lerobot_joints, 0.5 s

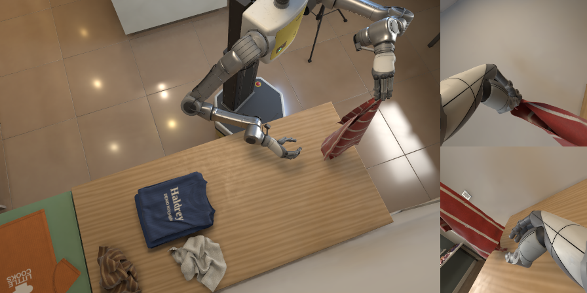R joints -23 44 -12 128 22 -15 92, 480 -299 936, 45 84 -31, 88 -48 0, 34, tips 15 26 134, 25 76 135, 6 76 135, -11 76 131. L joints 90 29 -45 111 44 -63 29, 613 -163 1427, 62 -35 -71, -22 78 -58, 0, tips 18 -45 133, 27 -51 135, 5 -54 136, -11 -52 132. Torso joints 772. Base. Camera 555 -959 2459, -22 25 -94, 74 67 0
{"right_j1.pos": -23.0, "right_j2.pos": 43.8, "right_j3.pos": -12.1, "right_j4.pos": 127.9, "right_j5.pos": 21.9, "right_j6.pos": -14.7, "right_j7.pos": 91.8, "right_grip.pos": 33, "right_thumb_x.pos": 14.6, "right_thumb_y.pos": 26.0, "right_thumb_z.pos": 133.8, "right_index_x.pos": 25.0, "right_index_y.pos": 75.9, "right_index_z.pos": 135.3, "right_middle_x.pos": 6.4, "right_middle_y.pos": 76.1, "right_middle_z.pos": 135.4, "right_ring_x.pos": -11.3, "right_ring_y.pos": 76.1, "right_ring_z.pos": 131.2, "left_j1.pos": 89.9, "left_j2.pos": 29.4, "left_j3.pos": -44.9, "left_j4.pos": 110.6, "left_j5.pos": 43.7, "left_j6.pos": -63.4, "left_j7.pos": 29.4, "left_grip.pos": 0, "left_thumb_x.pos": 17.8, "left_thumb_y.pos": -45.1, "left_thumb_z.pos": 132.8, "left_index_x.pos": 26.6, "left_index_y.pos": -50.8, "left_index_z.pos": 134.6, "left_middle_x.pos": 5.4, "left_middle_y.pos": -54.4, "left_middle_z.pos": 136.2, "left_ring_x.pos": -11.4, "left_ring_y.pos": -51.5, "left_ring_z.pos": 131.6, "t1.pos": 771.7, "forward.pos": 0.0, "left.pos": 0.0, "turn_left.pos": 0.0}

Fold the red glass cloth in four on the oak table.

{"right_j1.pos": -22.3, "right_j2.pos": 46.6, "right_j3.pos": -12.8, "right_j4.pos": 125.9, "right_j5.pos": 24.9, "right_j6.pos": -10.5, "right_j7.pos": 92.1, "right_grip.pos": 32, "right_thumb_x.pos": 14.8, "right_thumb_y.pos": 25.8, "right_thumb_z.pos": 133.8, "right_index_x.pos": 25.0, "right_index_y.pos": 75.9, "right_index_z.pos": 135.3, "right_middle_x.pos": 6.4, "right_middle_y.pos": 76.1, "right_middle_z.pos": 135.3, "right_ring_x.pos": -11.3, "right_ring_y.pos": 76.1, "right_ring_z.pos": 131.2, "left_j1.pos": 88.6, "left_j2.pos": 32.9, "left_j3.pos": -41.9, "left_j4.pos": 107.6, "left_j5.pos": 61.1, "left_j6.pos": -52.0, "left_j7.pos": 13.1, "left_grip.pos": 0, "left_thumb_x.pos": 18.6, "left_thumb_y.pos": -61.7, "left_thumb_z.pos": 126.1, "left_index_x.pos": 21.6, "left_index_y.pos": -39.9, "left_index_z.pos": 129.8, "left_middle_x.pos": 6.0, "left_middle_y.pos": -47.6, "left_middle_z.pos": 132.3, "left_ring_x.pos": -11.4, "left_ring_y.pos": -52.2, "left_ring_z.pos": 131.5, "t1.pos": 771.7, "forward.pos": 0.0, "left.pos": 0.1, "turn_left.pos": 0.0}
